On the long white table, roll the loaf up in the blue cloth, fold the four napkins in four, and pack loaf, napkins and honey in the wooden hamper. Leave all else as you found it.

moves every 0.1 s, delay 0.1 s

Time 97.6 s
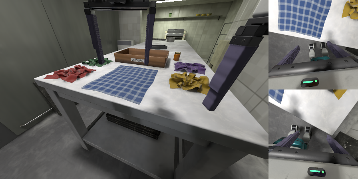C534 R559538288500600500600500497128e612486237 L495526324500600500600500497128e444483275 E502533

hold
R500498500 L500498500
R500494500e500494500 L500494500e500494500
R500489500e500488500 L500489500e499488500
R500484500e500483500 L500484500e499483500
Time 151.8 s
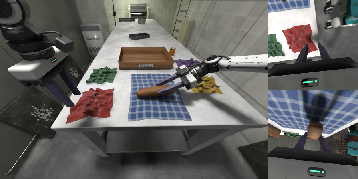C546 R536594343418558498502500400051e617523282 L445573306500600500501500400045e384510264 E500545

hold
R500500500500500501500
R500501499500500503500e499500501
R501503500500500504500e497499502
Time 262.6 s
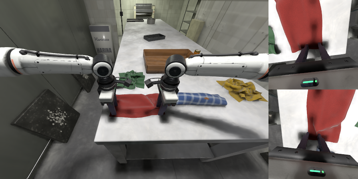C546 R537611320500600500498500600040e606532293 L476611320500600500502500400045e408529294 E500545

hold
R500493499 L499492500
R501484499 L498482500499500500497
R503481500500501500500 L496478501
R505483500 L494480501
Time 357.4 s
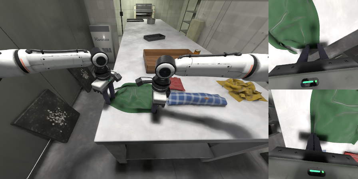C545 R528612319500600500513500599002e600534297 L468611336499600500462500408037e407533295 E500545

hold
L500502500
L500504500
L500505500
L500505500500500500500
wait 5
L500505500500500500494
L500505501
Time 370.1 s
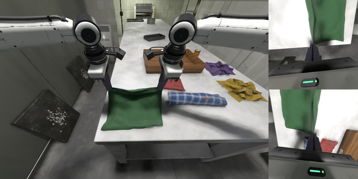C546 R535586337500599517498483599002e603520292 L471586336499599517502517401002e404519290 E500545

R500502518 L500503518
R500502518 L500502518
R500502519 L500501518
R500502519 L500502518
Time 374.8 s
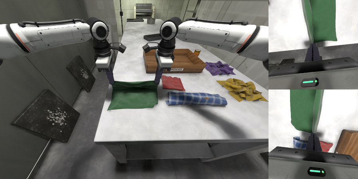C546 R535591354500600509499491600002e592525299 L470591352500600509501509400002e414524296 E500545

R500506487496499500500 L500507486496499500500
R500507486496500500500 L500507487496500500500
R500507486497500500500 L500506487496500500500
R500507486496500500500 L501506486496500500500
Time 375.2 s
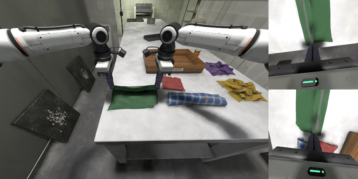C546 R535594348500600504498496600002e594526298 L471594346500600504502504400002e413525296 E500545

R500506487496500500500 L501506486496500500500
R500507487495500500500 L500508487495500500500
R501508487494500500500 L500509487495500500500
R501509487494500500500 L500509487494500500500e500501500
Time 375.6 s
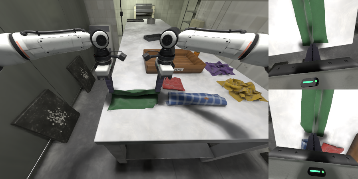C546 R535597342500600497498503600002e595527298 L471597340500600497502497400002e411527296 E500545

R500508487494500500500 L500508487494500500500
R500508487494500500500 L500507488494500500500
R500509488494500500500 L500508487494500500500
R500509488494500500500e500502500 L500508488494500500500
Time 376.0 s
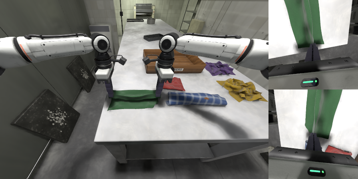C546 R535601336500599488498512599002e595530298 L471601335501599488502488401002e411528296 E500545

R500508488495500500500 L500509488494500500500
R500507491496500500500 L500509491496500500500
R500508494497500500500 L500508494497500500500
R500508496497500500500 L500507496
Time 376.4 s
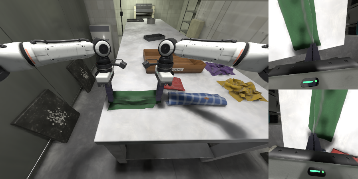C546 R536604332500598481498519598002e595531299 L471604330501598482502482402002e411531297 E500545

R500508496 L500507496498500500500
R500508498501500500500 L500509498500500500500
R500509500504500500500 L500510500504500500500
R500508503507500500500 L500508502508500500500
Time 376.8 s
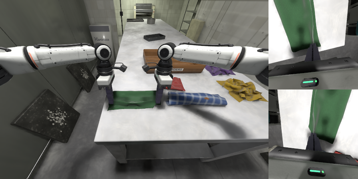C546 R535608330500598481498519598002e595533299 L471608329501598481502481402002e411533297 E500545

R500506504510500500500 L500505504510500500500
R500504504511500500500 L500503505511500500500
R500503504511500500500 L500503505510500500500
R500501503507500500500 L500502503506500500500
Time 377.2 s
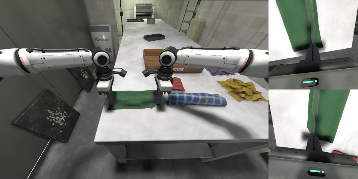C546 R536611332500600496498504600002e599533297 L471610331500600496502496400002e408532295 E500545

hold
hold
hold
L500500500501500500500
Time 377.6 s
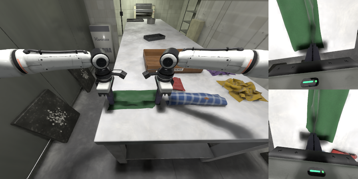C546 R536611333500600500498500600002e601533296 L471611331500600499502499400002e406532294 E500545

hold
hold
R498501503 L501500500
R497501505
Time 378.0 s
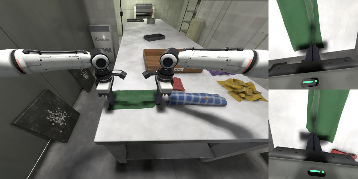C546 R535611333500600500498500600002e601533296 L471611331500600500502500400002e406532294 E500545

R496501506 L501501501
R496500505 L501501501
R498500503501500500500 L501500500501500500500
L501500500
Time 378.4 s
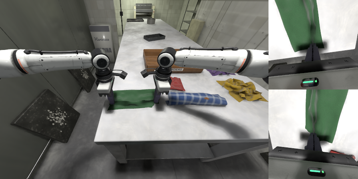C546 R534611335500600500498500600002e598533297 L471611331500600500502500400002e407532294 E500545

Le501496500
hold
hold
hold
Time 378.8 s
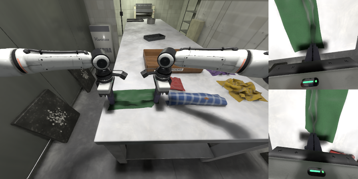C546 R534611335500600500498500600002e598533297 L472611331500600501502501400002e407531294 E500545

hold
R500501500
R500502500 L500501500
R500503500
R500503500500500500510 L500501500500500500510
R500503499500500500507 L500501499500500500507
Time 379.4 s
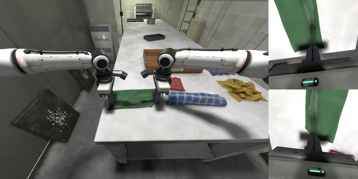C546 R534611335500600500498500600002e598533298 L472611331500600501502501400002e407531294 E500545

R500503497500500500513 L500501497500500500513
R500503495 L500501497
R500502495499500500509 L500500497500500500515
R500502496 L500500496
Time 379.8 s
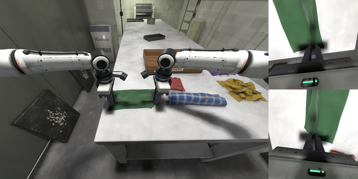C546 R534611334500600501498499600020e599533297 L472611330500600501502501400022e407531294 E500545

R500502496500500500507 L500500496500500500506
R500502495 L500500497
R500502495500500500506 L500501497500500500506
R501502495 L500502497
